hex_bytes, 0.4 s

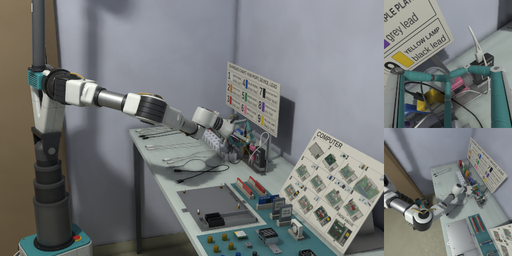R 306 696 1930, 87 47 19, -30 78 -55, 4, tips 0 -4 168, 14 1 168, -7 3 166. Base. Camera 796, 0 31 95, 100 -1 0

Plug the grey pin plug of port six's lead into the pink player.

8167C07D7800800800DF58006EC81F8AF85382C765857832800800800
